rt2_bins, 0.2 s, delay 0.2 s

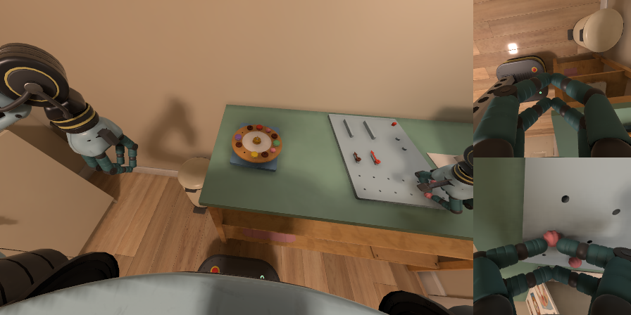R 382 -558 18, 9 -38 -92, 97 24 0, 8, tips 19 -12 108, 19 12 108, -19 6 107, -19 -7 107. L 323 315 127, 0 -1 -100, 98 -17 0, 0, tips 18 5 130, 19 -8 130, -19 -8 130, -19 6 130. Base. Camera 126 7 455, 60 6 -80, 11 -99 0

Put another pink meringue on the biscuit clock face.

0 129 131 142 128 128 130 255 128 128 128 128 128 128 128 128 128 128 128 128 128 128 128 128 128 128 255 128 128 128 128 128 128 128 128 128 128 128 128 128 128 128
